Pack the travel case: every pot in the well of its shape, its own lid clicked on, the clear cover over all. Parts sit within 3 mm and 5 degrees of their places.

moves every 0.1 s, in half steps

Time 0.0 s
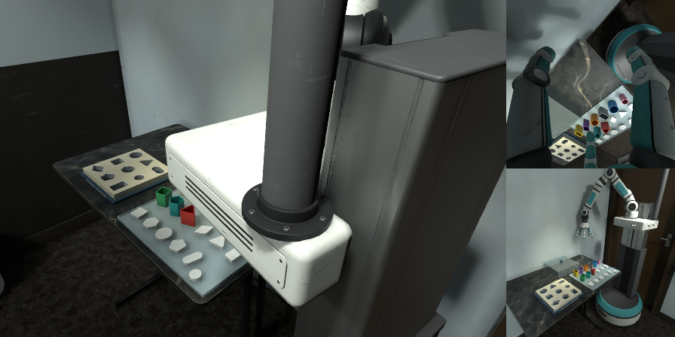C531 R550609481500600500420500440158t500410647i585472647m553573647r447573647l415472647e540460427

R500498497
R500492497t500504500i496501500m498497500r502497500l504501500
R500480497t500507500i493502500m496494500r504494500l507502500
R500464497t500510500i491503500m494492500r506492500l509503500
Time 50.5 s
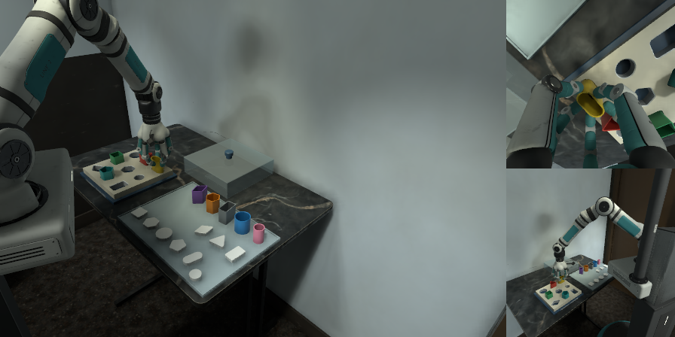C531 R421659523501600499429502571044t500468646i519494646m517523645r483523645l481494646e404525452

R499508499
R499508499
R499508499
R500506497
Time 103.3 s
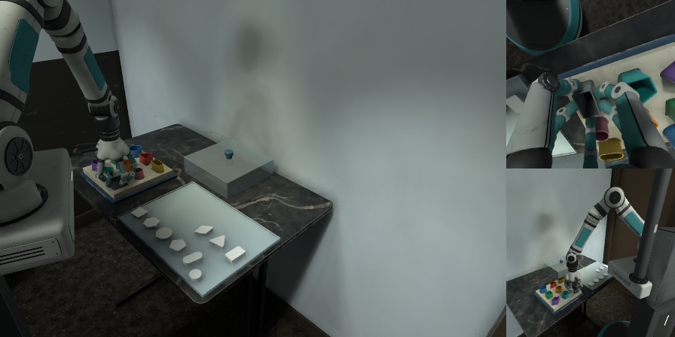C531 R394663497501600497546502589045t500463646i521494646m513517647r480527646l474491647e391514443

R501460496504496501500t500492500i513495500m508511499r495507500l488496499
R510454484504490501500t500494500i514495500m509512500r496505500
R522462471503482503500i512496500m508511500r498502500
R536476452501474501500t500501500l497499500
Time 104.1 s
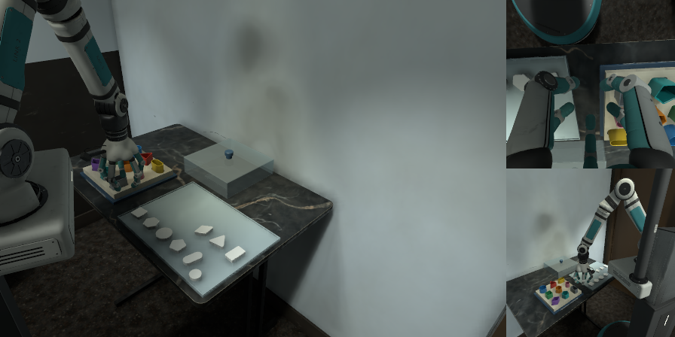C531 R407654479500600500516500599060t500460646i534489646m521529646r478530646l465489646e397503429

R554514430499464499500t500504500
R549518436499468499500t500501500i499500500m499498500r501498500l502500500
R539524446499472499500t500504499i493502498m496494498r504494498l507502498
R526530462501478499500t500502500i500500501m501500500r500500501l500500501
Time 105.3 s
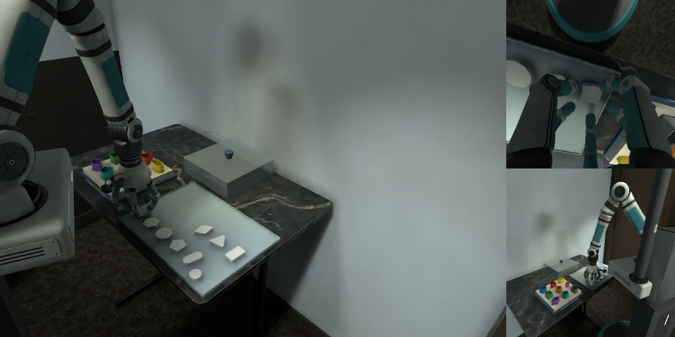C531 R420665463500600500484500599055t500464647i533489646m521528646r479529647l467489647e407506431

R500516497
R499524499501502501500
R499526499t500502500i499500500m499499500r501498500l502501500
R500522497t500505500i496501500m498497500r503496500l505502500
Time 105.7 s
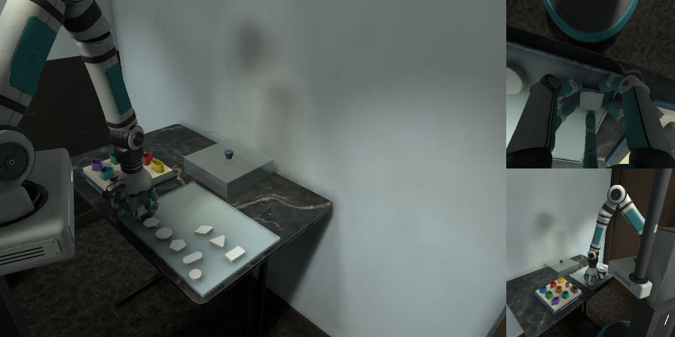C531 R419670463500600500484500599053t500466647i533489646m520528646r480528647l467489647e409509435

R500512497t500505500r503496500
R499504499t500505500i496501500m497497500r503496500l505502500
Rt500505500i496501500m497497500r503496500l505501500
Rt500505500i496501500m498497500r503496500l505501500
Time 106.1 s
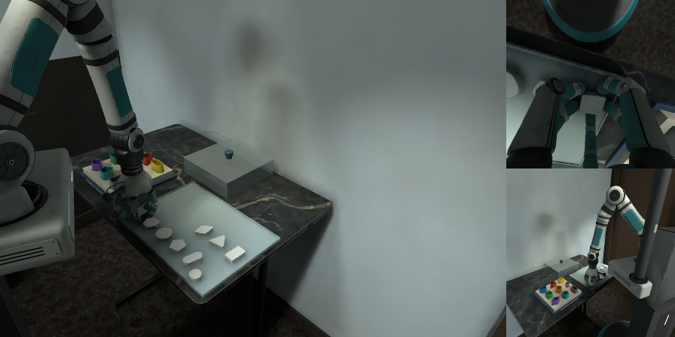C531 R419671463500600500484500599042t500472647i528491646m517524646r483524647l473491647e409511436

Rt500503500i496501500m498496500r503495500l505501500
R500500497t500500499i496501500m501500500r500500499l505502499
Rt500500499i496502500r500500499l505502500
R500500497i496502500l500500499
R499496499t500504499i497501498m496496498r504494498l504502498
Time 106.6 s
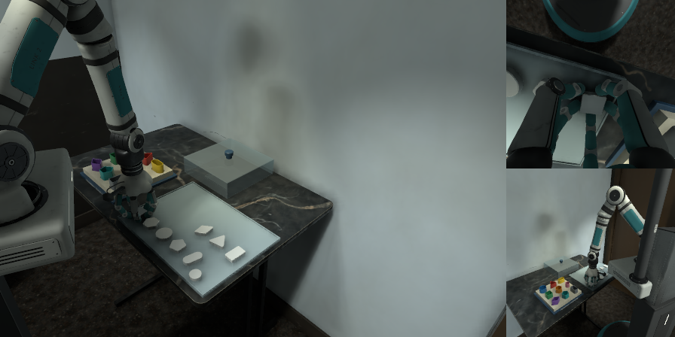C531 R419671463500600500484500599043t500472647i525492647m518525647r483524647l477492647e409511436

R499478499t500508497i491503495m493490496r507489495l510503495
R497456503t500509497i490503495m492490496r508489495l512504495
R489442520500502500500m493491496l511504495
R476442538500504500500l510504495
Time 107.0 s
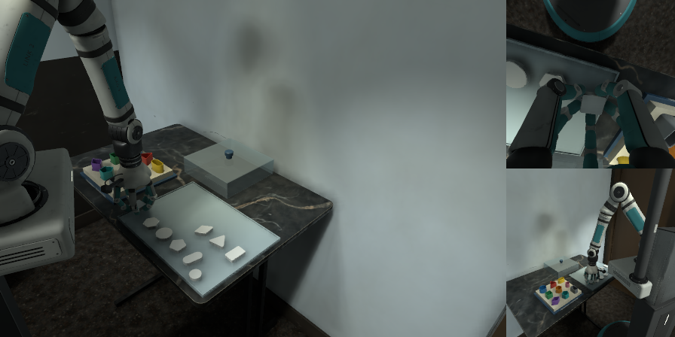C531 R418664465500600500485500599039t500474646i524492646m517523646r484522646l478492646e406506431

R464452563500504500500m493490495r508490495l510505495
R456466580500504500500t500509496i489504495m492489494r508489494l511505494
R451476587500504500500
R450482588500504500500m491489494r509488494l512505494
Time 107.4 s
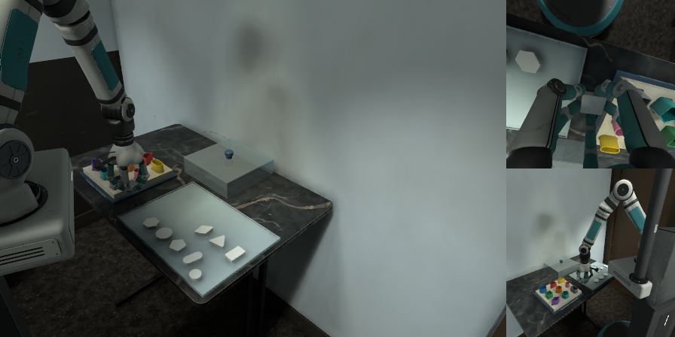C531 R410656481500600500488500599039t500474646i524492646m517523646r484522646l478492646e399505431

R450484588500504500500
R451484590501506501500t500510496i488504495m491488494
R451484590501506501500i488504494r509488493
R450484588
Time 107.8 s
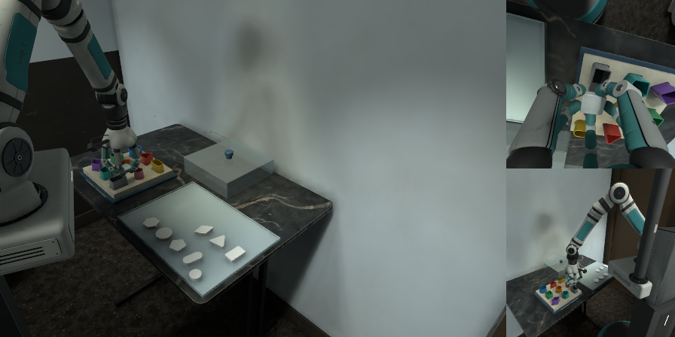C531 R399653501500600500492500600038t500474646i524492646m517523646r484522647l478492646e393509438

R449484590501504501500
R449484590501506501500
R451486587
R454488581500504500500
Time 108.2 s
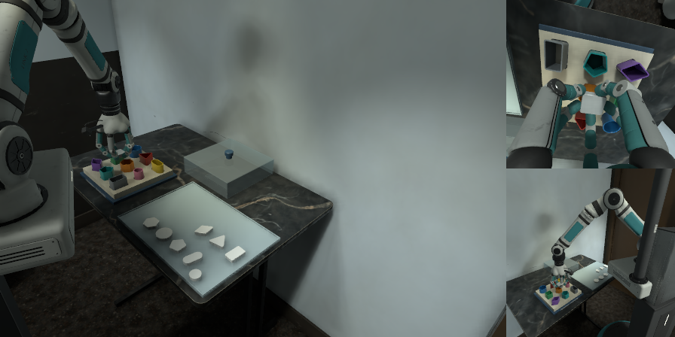C531 R388650520500600500495500600038t500474646i523492646m517523646r484522646l478492646e388516446

R460496573t500510495i488505494m491487493r510487493l513506493
R465506561503504500500
R476518541
R485524524501502501500l512506494
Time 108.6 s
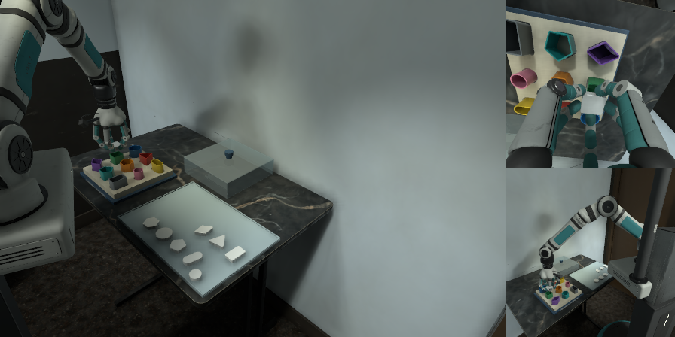C531 R381651534500600500498500600038t500474646i524492646m517523646r484522646l479492646e385525453

R494522509
R499516501
hold
R501502499
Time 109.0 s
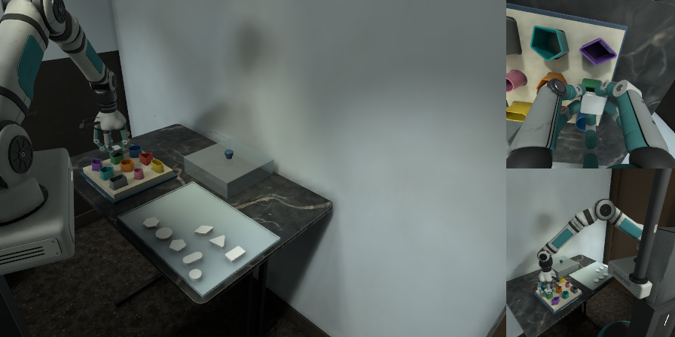C531 R380655535500600500498500600038t500474646i524492646m517523646r484522646l478492646e384528455

hold
hold
hold
R500500497
R500502494
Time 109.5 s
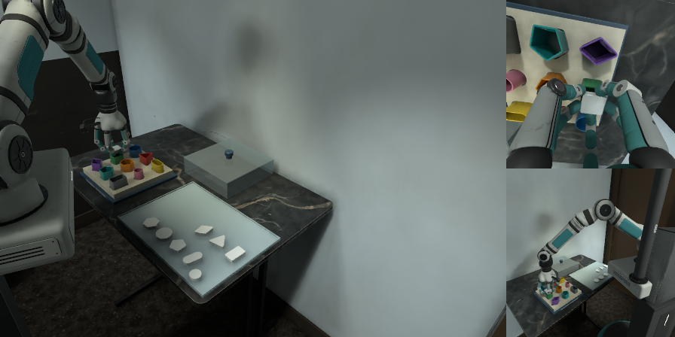C531 R380656535500600500498500600038t500474646i524492646m517523646r484522646l478492646e384528456

R501506493499500501500
R501506496
R501508499
R500506497
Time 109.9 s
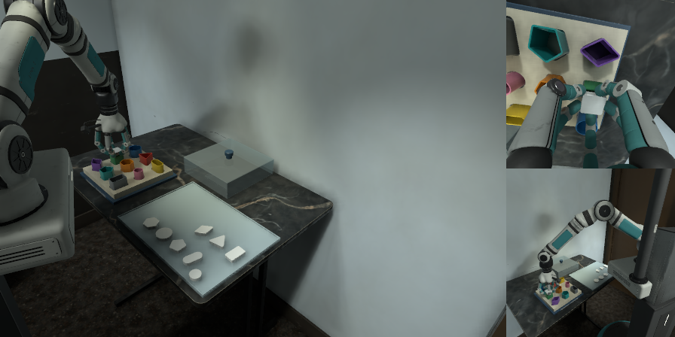C531 R380658535499600499498501600038t500474646i524492646m517523646r484522646l478492646e385529456

R500508497t500511495m490486492r511487492
R500508497
R500508497
R500506497
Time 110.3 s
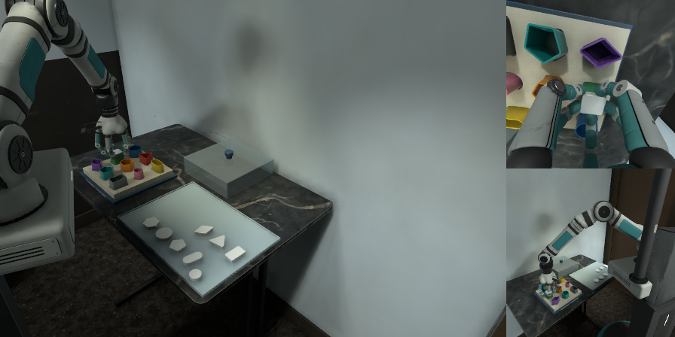C531 R380659535499600499498501600038t500474646i524492646m517523646r485522646l479492646e385530457

R500508497
R500512497
R500512497
R500512497
hold
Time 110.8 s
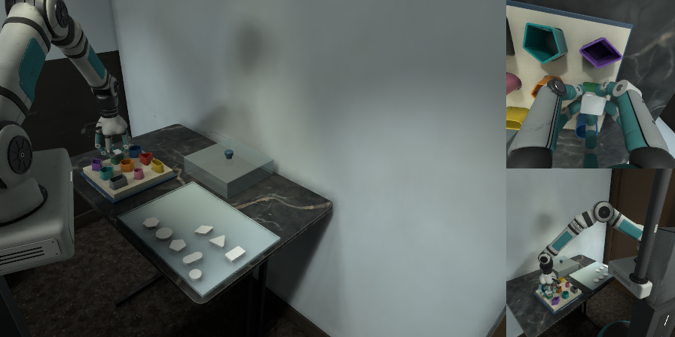C531 R380660535499600500498500600038t500474646i523492646m517522646r485522646l479492646e385531457

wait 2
R500504497t500509496i491505496m491490494r508490494l509505495
R500500497t500503498i496502498m497496498r503496498l504502498
R500498497t500499500i500499500m500499500r500499500l500499500
Rm501500500r500501500
Ri501500500l499500500
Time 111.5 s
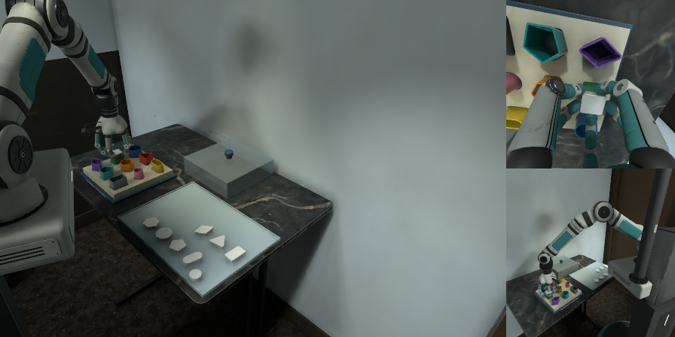C531 R380660535499600499498501600041t500472646i525491646m519523646r484523646l477491646e385531457

R500496497t500499500m500501500r500501500
R500478497t500498500i502500500m501502500r499502500l497500500
R501458493501500499500t500496500i504499500m502503500r497503500l496499500
R511450480
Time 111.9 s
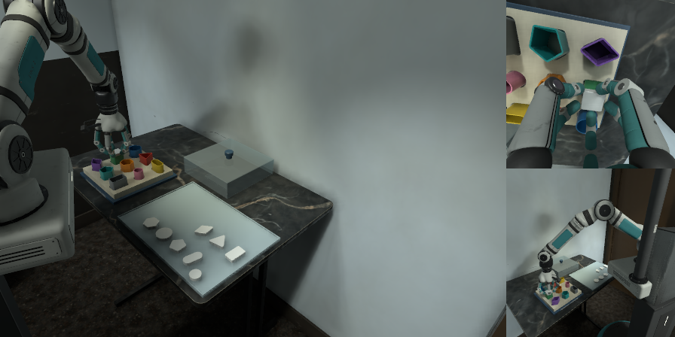C531 R380655534499600500498500600046t500470646i527491646m520525646r483525646l475491646e385528455

R522460460t500499500i502500500m500501500r499500500l496499500
R538476439500498500500t500497500i504499500m501503500r498502500l493498500
R549490419500496500500t500496500i505499500m502504500r498503500l493498500
R556500409500496500500m501503500
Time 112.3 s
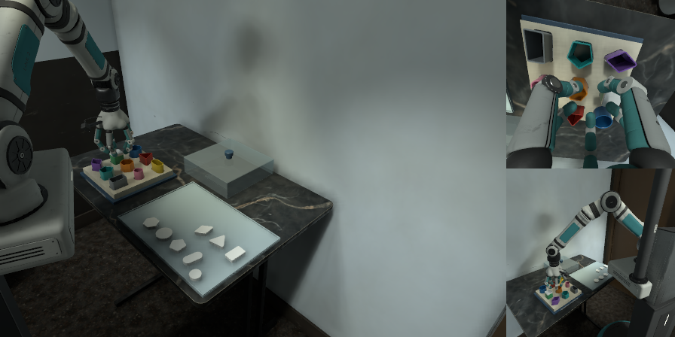C531 R388650523500600500497500600052t500466646i531490646m521528646r480527646l469489646e388518447

R557504405500496500500t500498500m500501500
R558508406r499501500
R558508406499496499500
R557508405
